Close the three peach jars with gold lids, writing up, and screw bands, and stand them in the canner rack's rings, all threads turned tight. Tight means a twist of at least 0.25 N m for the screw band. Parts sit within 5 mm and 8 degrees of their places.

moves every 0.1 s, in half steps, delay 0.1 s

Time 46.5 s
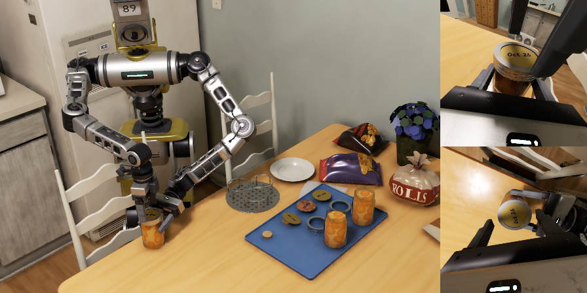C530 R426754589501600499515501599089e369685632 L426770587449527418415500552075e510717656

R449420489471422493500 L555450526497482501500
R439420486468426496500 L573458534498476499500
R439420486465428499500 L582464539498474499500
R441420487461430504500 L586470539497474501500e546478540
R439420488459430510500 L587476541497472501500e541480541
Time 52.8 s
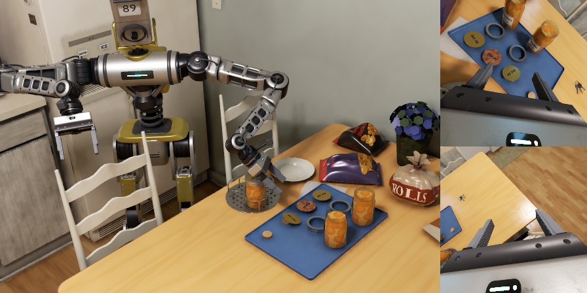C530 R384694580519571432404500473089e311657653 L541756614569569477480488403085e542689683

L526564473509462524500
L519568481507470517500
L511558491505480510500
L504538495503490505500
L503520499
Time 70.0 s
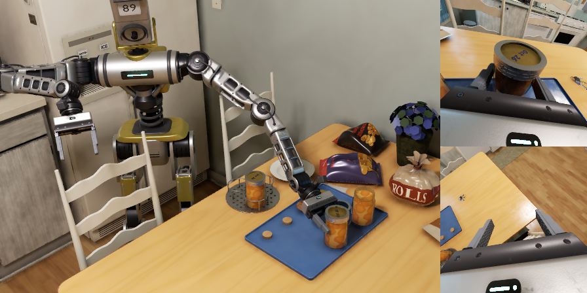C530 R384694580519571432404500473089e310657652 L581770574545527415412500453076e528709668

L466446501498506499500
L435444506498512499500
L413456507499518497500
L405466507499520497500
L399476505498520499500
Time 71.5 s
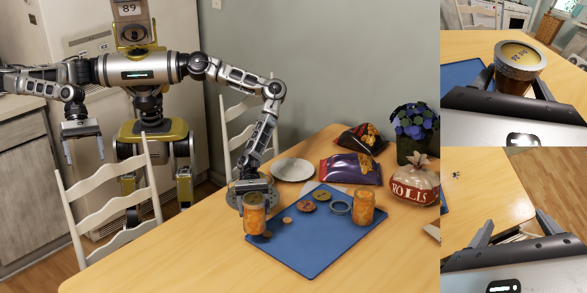C530 R389701580520576439417480448089e314656650 L511755579502527404400500498076e539695680

R542556512503420556500 L396496508499520502500
R544560512503418554500 L398496509499520502500
R545560511504416552500 L398496511498520499500
R544558512503412547500 L398496511498520499500e480520472
R542558512504410546500 L398498511500520500500e478518470
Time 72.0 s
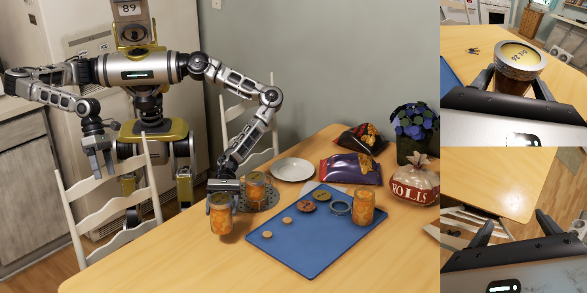C530 R401716583519588456492457410089e326656642 L483755581484527405401500516076e536700676

R543556510505410542500 L400500509500520500500e475522468
R543558510506408540503 L399502511499520502500e471526472
R542558512507406536500 L399506511499520502500e468528470
R542556512508406534500 L399508511498520499500e463528467
R542556512507406530500 L401514512498520499500
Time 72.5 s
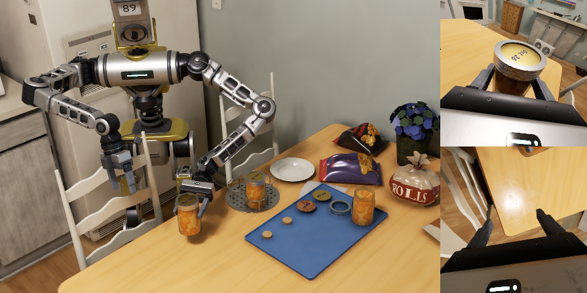C530 R412732586513596477575475439092e342662634 L456757584467527410406500534076e529706668

R542556512510404527500 L404518511499518502500
R539552511511404523500 L406524511500518500500
R535546509511406518500 L408524512500518500500
R531540508508412515500 L427532510500514500500
R525534506507418511500 L449538508500510500500
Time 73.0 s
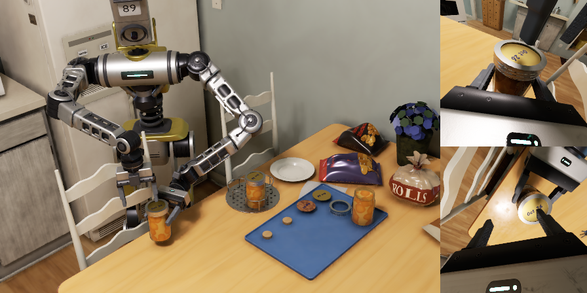C530 R423746589504600494598497520092e360673631 L430764586452527416413500550076e516715660

R520524504508434509500 L475536506500506500500
R514518502504452506500 L491526503
R508510502501474503500
L500500500
L502498501
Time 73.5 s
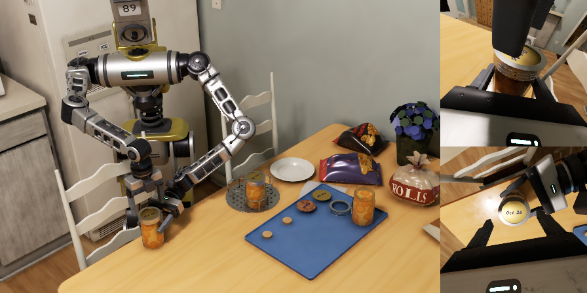C530 R427752589500600500580500561092e371679632 L425771587449527418415500553076e510721659

R500500500500500500500
hold
hold
R501504503500492500500
R501512503500484500500
R501522503500482500500
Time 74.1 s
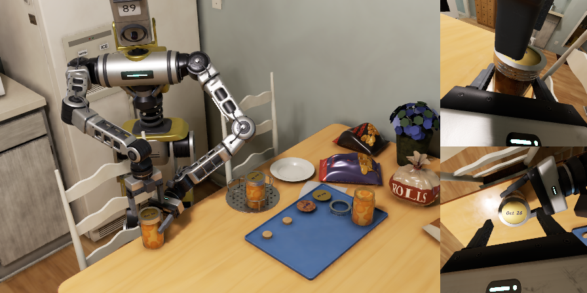C530 R427752590500600500577500564092e371679632 L425771587449527418415500553076e510721659

R499526502500486500500
R499528502500492500500
R500526500500496500500
R500520500
R500514500
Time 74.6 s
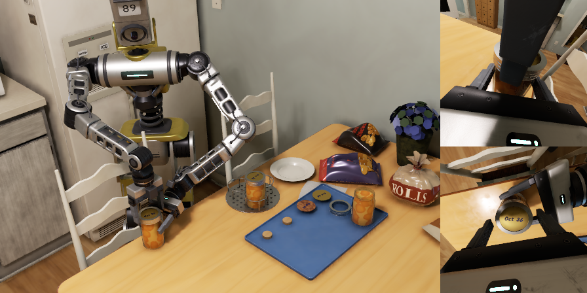C530 R427759590500600500571500571092e372683632 L425771587449527418415500553076e510721659

hold
hold
R500498500500500500478
hold
hold
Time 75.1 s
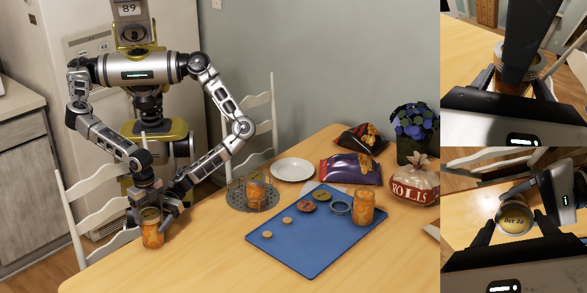C530 R427761590500600500571500571075e373685633 L425771587449527418415500553076e510721659

R500500500
hold
R500500500498500499495
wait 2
R500500500500530500500
R500500500500562500500
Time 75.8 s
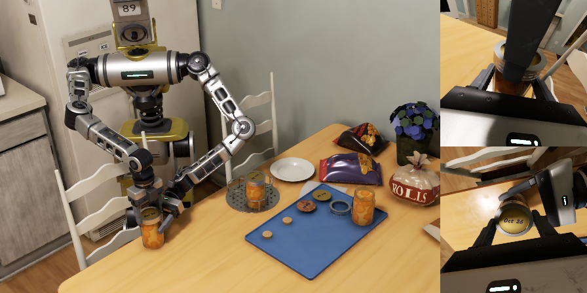C530 R427761590500600500571500571075e372684633 L425771587449526418415500553076e510721659

R500502500500586500500
R500502500500600500500
R498502499499608502500
R498502499499608502500
R498502499500608500500e503492499
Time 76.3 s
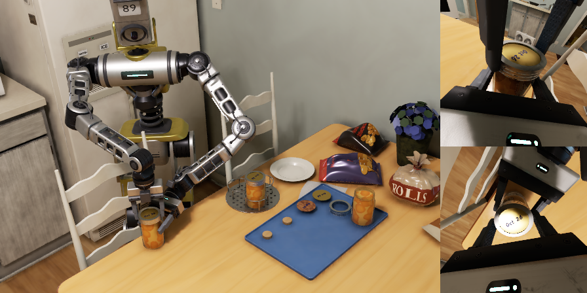C530 R427761590500600500600500499075e373684633 L425771587449527418415500553076e510721659

R498502499500610500500
R498502499499610502500
R498502499499608502500
R496502499499608502500
R496502499499610502500
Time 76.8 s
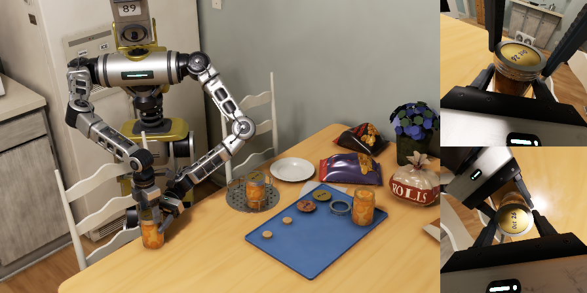C530 R427761590500600500553500415075e374683632 L425771587449526418415500553076e510721659

R496502501499610502500
R496502501499608502500
R496502501500608500500
R497502501500610500500
R497502501499610502500
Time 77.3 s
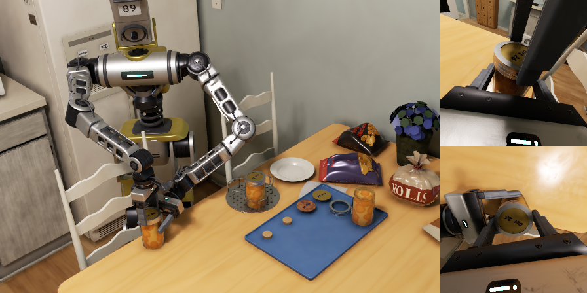C530 R427761590501600500456500410075e374683632 L425771587449526418415501553076e510721659

R497502501499608502500
R497502501499608502500
R497502501499608502500e506492500
R497502501499608502500 L500498500500500500500
R497502501500608500500
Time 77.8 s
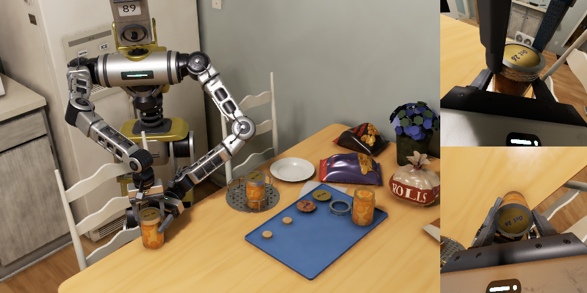C530 R427761590501600500400501490075e374681632 L425771587449526418415500553076e510721659

R497502501500608500500
R499502502502610501500
R499502502502610501500
R499502502500608500500
R499502502500608500500
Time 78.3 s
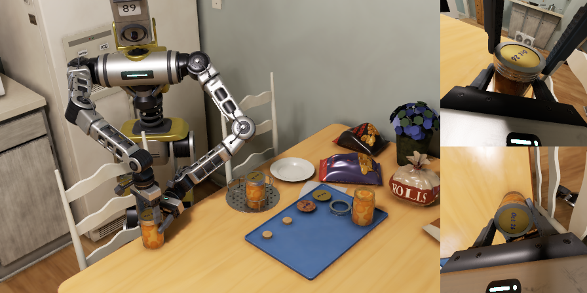C530 R427762590500600500439500579075e375680632 L425771587449526418415500553076e510721659

R500502500500606500500
R500502500500592500500
R500500500500576500500e511490499
R500500500500558500500
R500500500500542500500
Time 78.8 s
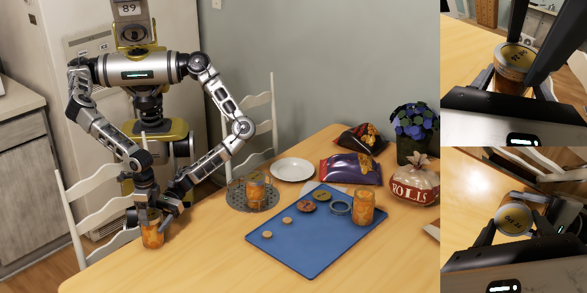C530 R427762590500600500522500597075e376678633 L425771587449526418415500553076e510721659

R501500498500526500500
hold
hold
R500500500498504499514
hold
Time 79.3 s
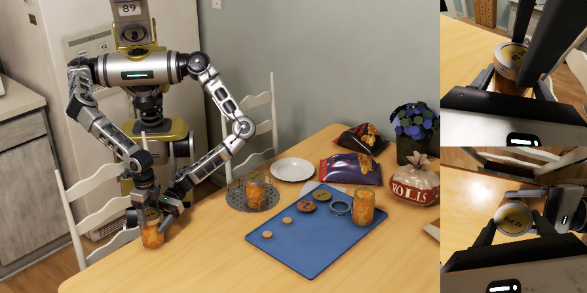C530 R427762590500600500540500592075e377678633 L425771587448526419416500554076e510721659

R500500500500502500500
hold
R502496501500498500500
R500478500500482500500
R498458499500460500500
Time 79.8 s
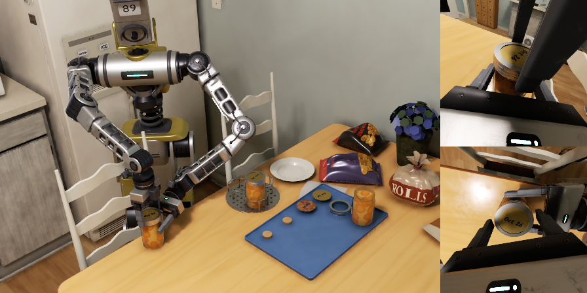C530 R427762590500600500541500591089e376678633 L425771587449526418415500553076e510721659

R492440499496438499500
R482430496490424497500 L502494501
R465424493481422494500 L503478503e509484492
R449422488473424493500 L508458507
R439418486468426496500 L529454526
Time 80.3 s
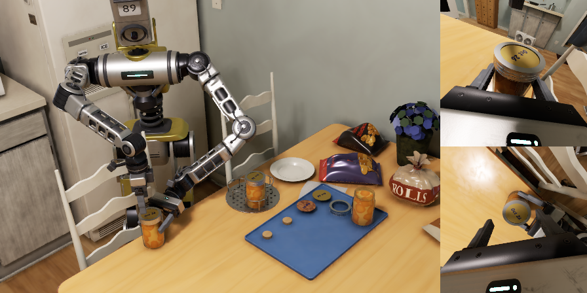C530 R423746589504600493485508599089e365665631 L426770587449527418415500553076e511720659

R439418486465428499500 L555466550500498500500
R441420487460430506500 L572478564499496502500
R439420486458430512500 L573482566497496501500
R437420488458432518500 L574486569
R437418486457436522500 L574486569498498499500
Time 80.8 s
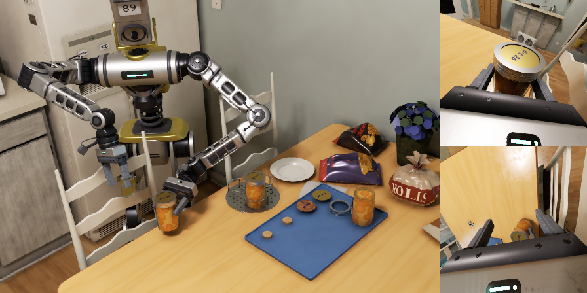C530 R407724585516592465428535559089e339649638 L440762600451527417414500551076e526712668

R437418486455440527500 L575486567500496500500
R437420486455442534500 L575486567499496502500
R441426487458446539500e450470551 L574486569
R449436489462450538500e459474548 L574488569498498499500
R463452492470460534500 L575488567498496499500
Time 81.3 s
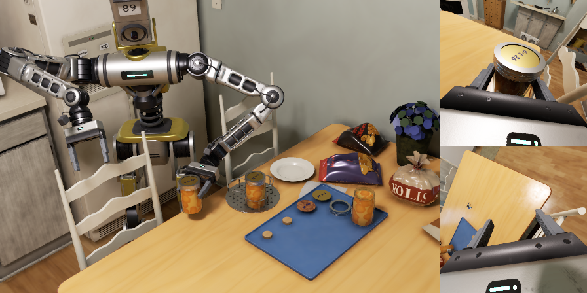C530 R390702581520578440403522496089e321640652 L460759618453527416413500549076e539700685

R474468496479472527500 L574488569
R488484498489486515500 L574486569499498502500
L576488569499498502500
L576488569500496500500
L576488569
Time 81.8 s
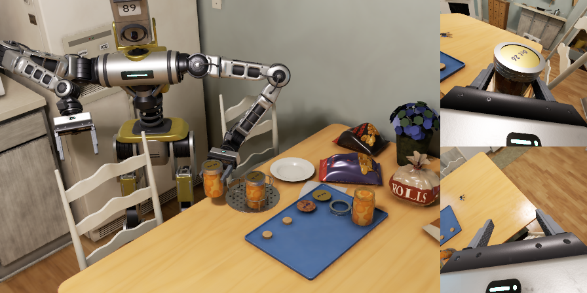C530 R384694580519571432404500472089e316638657 L480756637455526415411500546076e545683697

L576488569498498499500
L576488569498496499500
L576488569
L576488569499498502500
L578488570499498502500e498474514
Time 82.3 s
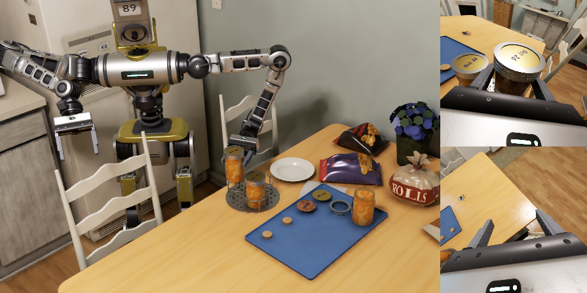C530 R384694580519571432404500473089e316638657 L500753655458526413410501544076e546670703

L577488565500496500500
L576496538
L572504505500498500500
L549512468
R498500499 L526514445
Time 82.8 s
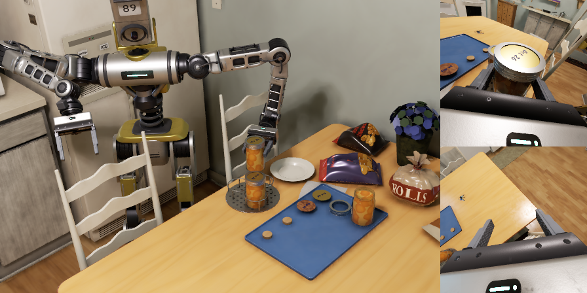C530 R384694580519571432404500473089e316638657 L520752667460526412409500542076e546666705

L511512449
L507506466
L503502484
hold
hold
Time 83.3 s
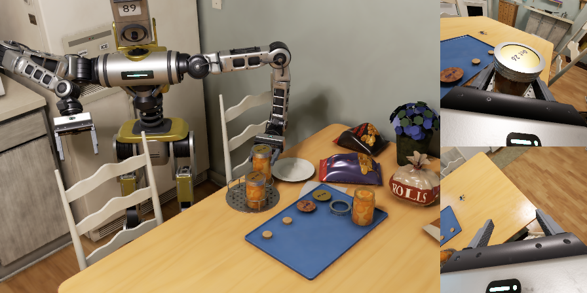C530 R384694580519571432404500473089e316638657 L524755656460526412409500542076e546668704

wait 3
L498500499
L498504499
L498510499
L498516499
L498522499
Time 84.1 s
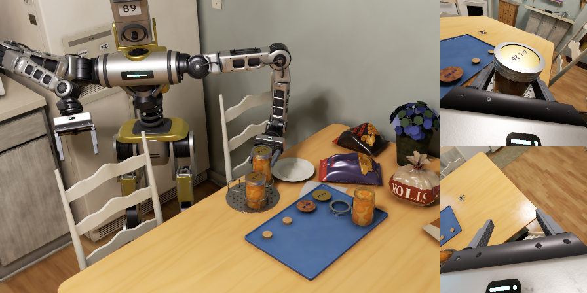C530 R384694580519571432404500473089e316638657 L524757656460526412409500542076e546670704

L500528500
L500532500
L500534500
L499532502
L499526502
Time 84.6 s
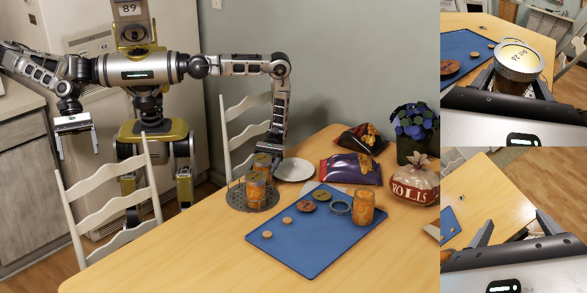C530 R384694580519571432404500473089e316638657 L524765656460526412409500542076e546678701

L500518500
L500510500
hold
hold
hold
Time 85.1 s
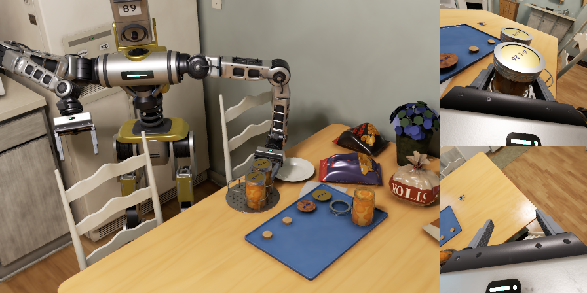C530 R384694580519571432404500473089e316638657 L524770656460526412409500542076e545683700

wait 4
L498498499500500500512
hold
hold
hold
L504500512
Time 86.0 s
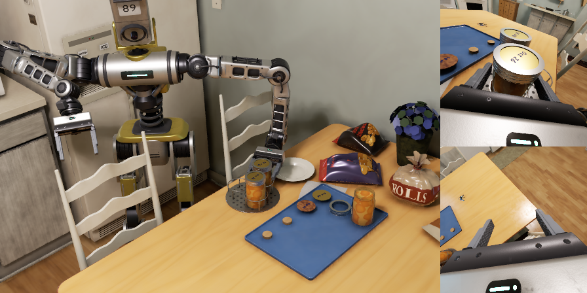C530 R384694580519571432404500473089e316638657 L524770656460526412409500542088e545683700

L513492530
L521486545
L524482554
L527480557500498500500
L529476558
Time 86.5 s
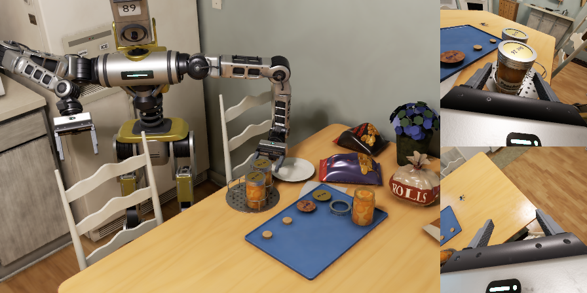C530 R384694580519571432404500473089e316638657 L528767666460527412409500541088e546681701

L534464543501488503497
L541442516507472504497
L544436487510458508500
L547448467512450508500
L547466459513446511500e491432520
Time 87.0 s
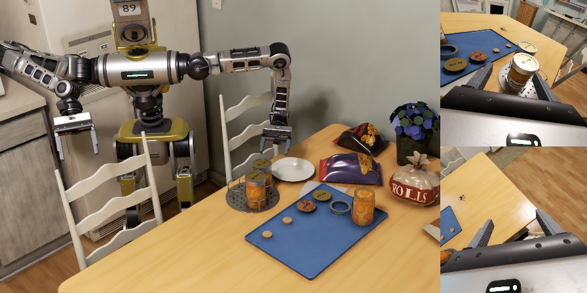C530 R384694580519571432404500473089e316638657 L539754671481531407402495518085e546669703

L547480461513444511500
L546488462513444511500
L546494462514446509500
L546498462514446509500
L547500465514444509500
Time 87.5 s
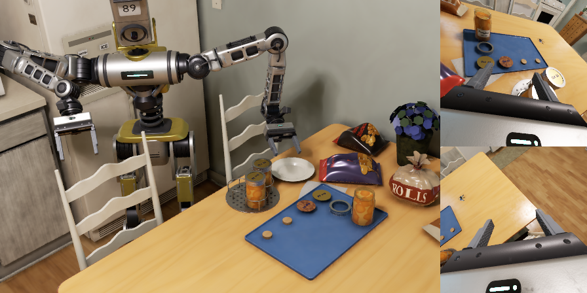C530 R384694580519571432404500473089e316638657 L552750660525543413407487466085e543655708

L547502467514444509500
L544504468514444509500
L544510470513444511500
L543514472513444511500
L543520472514444509500
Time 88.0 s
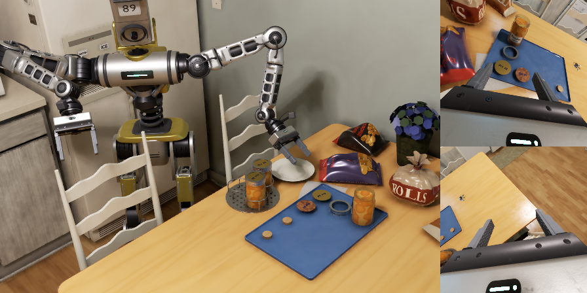C530 R384694580519571432404500473089e316638657 L563751651559556442437486423085e543653709

L540526473514444509500
L538536475513442511500
L535546476513442511500
L531556476513448511500
L526564479512454508500
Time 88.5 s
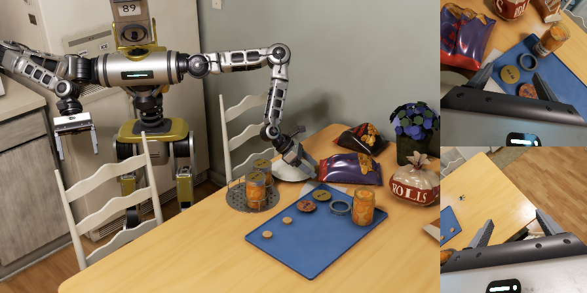C530 R384694580519571432404500473089e316638657 L574760643573567485485494401085e546669701

L520558485510464508500
L511544491507476504500
L508526496504488501500
L503512497500496500500
hold
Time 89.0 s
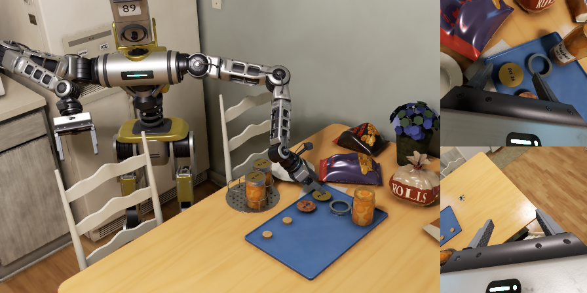C530 R384694580519571432404500473089e316638657 L578772640570571508510501400085e544687691

hold
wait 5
L502500501
hold
hold
hold
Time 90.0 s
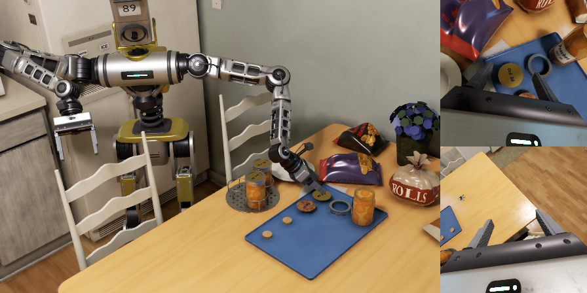C530 R384694580519571432404500473089e316638657 L578772640571570507510500400085e544687691

L504508501
L510518501
L512528502
L512534502
L508534502
L504530501
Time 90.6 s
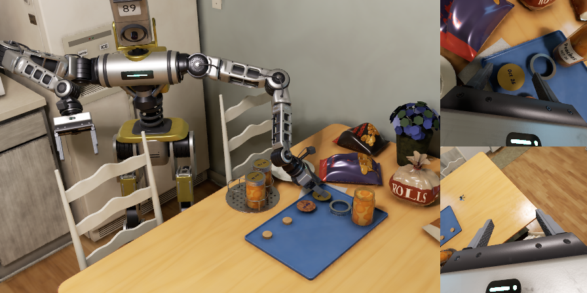C530 R384694580519571432404500473089e316638657 L580778640571570507510500400085e543691690

L500524500
L500516500
hold
hold
L502500501500500500480
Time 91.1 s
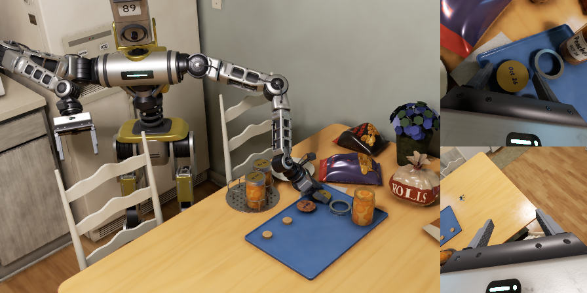C530 R384694580519571432404500473089e316638657 L581783640571570507510500400085e542695689

hold
L500500500
hold
hold
hold
L501476498
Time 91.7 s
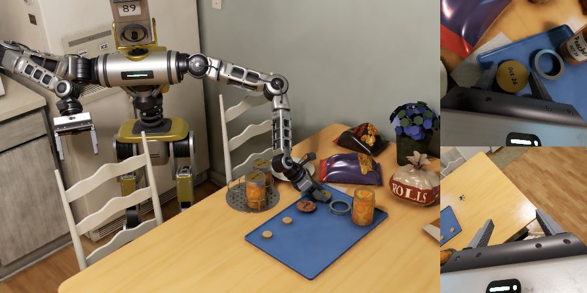C530 R384694580519571432404500473089e316638657 L581783640571570507510500400067e542695689

L504450495500502500500
L513424485500506500500
L521410473500510500500
L530406461500514500500
L536414453500518500500
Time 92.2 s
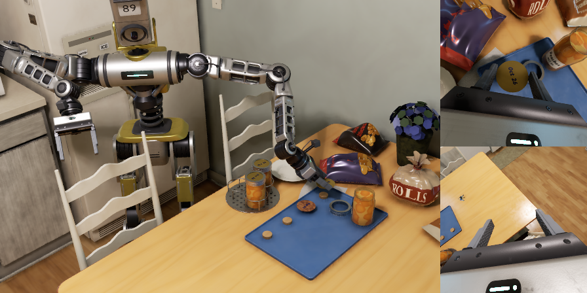C530 R384694580519571432404500473089e316638657 L584766636571570503504500400067e544685692

L548432438500524500500
L558452426500530500500
L559474423500530500500
L553486429500528500500
L539496445500522500500
